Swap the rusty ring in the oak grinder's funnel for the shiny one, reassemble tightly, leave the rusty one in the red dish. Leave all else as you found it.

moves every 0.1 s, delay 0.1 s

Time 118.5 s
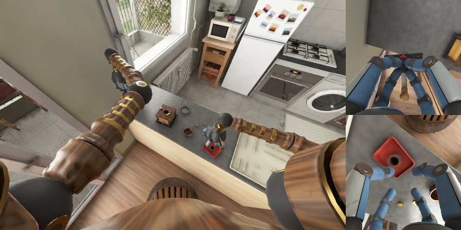C555 R570709340500600500426500567062t500459679i541500679m500541679r459500679e653615281 L404671435500600500584500555017t500517678i518500678m500480679r481500679e462596348

Rt500454505i570500498m500549504r427500497 Lt498490495
Rt500445499i581500485m500558498r419500485 Lt498490495
Rt500457494i560500480m500545494r441500480 Lt498490495
Rr471500484 Lt498490494
Rt500491497i515500489m500510497r488500491 Lt498490494
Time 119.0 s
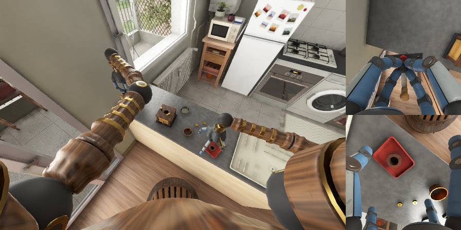C555 R570709340500600500426500567189t500395680i630500670m500604680r368500669e653615281 L404671435500600499584500555017t500517678i518500678m500480679r481500679e462596348

Rt500497499i513500490r491500493 Lt498490494
Rt500501500i510500492m500499500r487500489 Lt498490494
R495498502t500515500m500493500 Lt498490495
R489495507498501502500t500514500m500488500 Lt498490495
R479491515496502505500t500510500m500488500 Lt498490495
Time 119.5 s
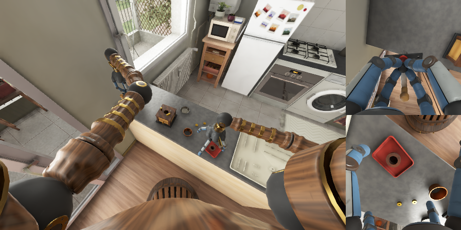C555 R568708341498600498426500568180t500403679i644500659m500602679r359500662e652616283 L404671435500600500584500555017t500517678i518500678m500480679r481500679e462596348

R470487523495503507500t500505500m500489500 Lt498490494
R465484528494504508500t500504500m500489500e479508534 Lt498490494
R461483531493505509500t500505500m500489500e477508536 Lt498490494
R460483531493505509500t500506500m500489500 Lt498490494
R460483530493504510500t500507500m500488500 Lt498490494
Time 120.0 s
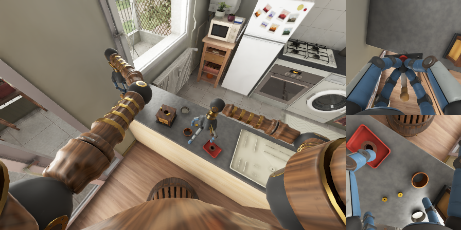C555 R548700356483598486432498573154t500411679i644500660m500584679r359500662e641620300 L404672435500600499584501555017t500517678i518500678m500480679r481500679e462596347

R460483531494504510500t500508500m500488500 Lt498490495
R460483531494505510500t500508500m500488500 Lt498490495i483495490
R460484530494505510500t500508500m500488500e469504532 Lt498490495
R460486531494505510500t500508500m500488500e468502532 Lt498490494
R459490532493505510500t500508500m500488500e465503530 Lt498490494
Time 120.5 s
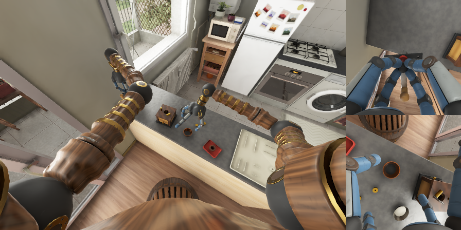C555 R528692372466591476438497579126t500422679i644500660m500568679r359500662e628623313 L404671435500600500584500555017t500517678i517500678m500480679r481500679e463596347

R458494532493505510500t500508500m500488500e461505529 Lt498490494
R458497532494505509500t500510500m500488500e459504528 Lt498490494
R459500532494505509500t500511500m500488500e458503526 Lt498490494
R460502531495505509500t500512500m500487500e457501524 Lt498490494
R462502529495505509500t500512500m500487500e457500522 Lt498490495
